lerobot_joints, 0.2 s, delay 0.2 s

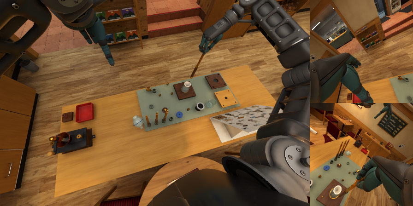R joints 82 80 -72 76 124 -93 -77, 478 -510 392, 0 2 -100, 22 98 2, 4, tips 15 36 124, 24 54 126, 7 56 126, -10 43 56. L joints 110 14 -78 89 74 -97 72, 532 -39 564, 0 0 -100, -100 0 0, 96, tips 15 12 123, 21 -106 124, 4 -106 125, -13 -107 122. Torso joints 495. Head -31 67. Camera 210 -30 795, 33 -20 -92, -52 -86 0
{"right_j1.pos": 82.3, "right_j2.pos": 79.8, "right_j3.pos": -71.9, "right_j4.pos": 76.0, "right_j5.pos": 123.9, "right_j6.pos": -92.9, "right_j7.pos": -77.3, "right_grip.pos": 4, "right_thumb_x.pos": 15.0, "right_thumb_y.pos": 35.8, "right_thumb_z.pos": 124.3, "right_index_x.pos": 24.0, "right_index_y.pos": 54.1, "right_index_z.pos": 125.6, "right_middle_x.pos": 6.8, "right_middle_y.pos": 56.0, "right_middle_z.pos": 125.5, "right_ring_x.pos": -10.0, "right_ring_y.pos": 42.7, "right_ring_z.pos": 55.8, "left_j1.pos": 110.5, "left_j2.pos": 14.3, "left_j3.pos": -77.8, "left_j4.pos": 88.9, "left_j5.pos": 73.7, "left_j6.pos": -97.4, "left_j7.pos": 71.9, "left_grip.pos": 100, "left_thumb_x.pos": 15.1, "left_thumb_y.pos": 12.0, "left_thumb_z.pos": 123.1, "left_index_x.pos": 21.1, "left_index_y.pos": -105.7, "left_index_z.pos": 124.2, "left_middle_x.pos": 4.0, "left_middle_y.pos": -106.2, "left_middle_z.pos": 125.3, "left_ring_x.pos": -12.5, "left_ring_y.pos": -106.9, "left_ring_z.pos": 121.6, "t1.pos": 495.1, "pan.pos": -31.0, "tilt.pos": 67.1}

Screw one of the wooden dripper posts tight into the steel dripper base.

{"right_j1.pos": 74.7, "right_j2.pos": 76.3, "right_j3.pos": -73.4, "right_j4.pos": 66.1, "right_j5.pos": 124.0, "right_j6.pos": -87.1, "right_j7.pos": -85.7, "right_grip.pos": 0, "right_thumb_x.pos": 15.9, "right_thumb_y.pos": 47.0, "right_thumb_z.pos": 120.6, "right_index_x.pos": 22.6, "right_index_y.pos": 49.1, "right_index_z.pos": 123.7, "right_middle_x.pos": 6.3, "right_middle_y.pos": 50.0, "right_middle_z.pos": 122.6, "right_ring_x.pos": -10.0, "right_ring_y.pos": 42.6, "right_ring_z.pos": 56.0, "left_j1.pos": 110.4, "left_j2.pos": 14.3, "left_j3.pos": -77.8, "left_j4.pos": 88.9, "left_j5.pos": 73.7, "left_j6.pos": -97.4, "left_j7.pos": 71.9, "left_grip.pos": 100, "left_thumb_x.pos": 15.1, "left_thumb_y.pos": 12.0, "left_thumb_z.pos": 123.1, "left_index_x.pos": 21.1, "left_index_y.pos": -105.7, "left_index_z.pos": 124.2, "left_middle_x.pos": 4.0, "left_middle_y.pos": -106.2, "left_middle_z.pos": 125.3, "left_ring_x.pos": -12.5, "left_ring_y.pos": -106.9, "left_ring_z.pos": 121.6, "t1.pos": 495.3, "pan.pos": -31.0, "tilt.pos": 67.1}
